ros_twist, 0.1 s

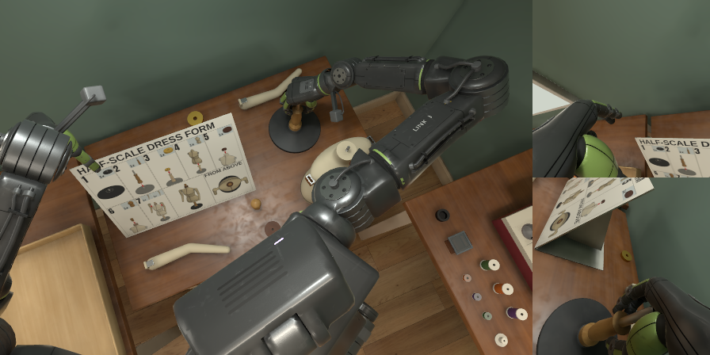R 287 -452 141, 1 -2 -100, 84 54 0, 29, tips 15 25 124, 24 68 126, 6 69 125, -10 40 66, -21 38 58. L 491 8 491, 0 0 -100, -100 0 0, 96, tips 15 12 123, 23 -106 124, 6 -106 125, -10 -40 66, -21 -39 59. Base. Camera 69 -40 1109, 17 -19 -97, -79 -61 -1

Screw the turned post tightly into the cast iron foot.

right_twist: {linear: {x: 0.001, y: 0.006, z: -0.003}, angular: {x: 0.01, y: 0.00, z: 1.75}}
right_gripper: {position: 0.029}
right_thumb: {thumb_x: 0.000, thumb_y: 0.000, thumb_z: 0.000}
right_index: {index_x: 0.000, index_y: 0.000, index_z: 0.000}
right_middle: {middle_x: 0.000, middle_y: 0.000, middle_z: 0.000}
right_ring: {ring_x: 0.000, ring_y: 0.000, ring_z: 0.000}
right_little: {little_x: -0.004, little_y: 0.010, little_z: 0.010}
left_twist: {linear: {x: 0.000, y: 0.000, z: 0.000}, angular: {x: 0.00, y: 0.00, z: 0.00}}
left_gripper: {position: 0.096}
left_thumb: {thumb_x: 0.000, thumb_y: 0.000, thumb_z: 0.000}
left_index: {index_x: 0.000, index_y: 0.000, index_z: 0.000}
left_middle: {middle_x: 0.000, middle_y: 0.000, middle_z: 0.000}
left_ring: {ring_x: 0.000, ring_y: 0.000, ring_z: 0.000}
left_little: {little_x: 0.000, little_y: 0.000, little_z: 0.000}
cmd_vel: {linear: {x: 0.000, y: 0.000}, angular: {z: 0.00}}
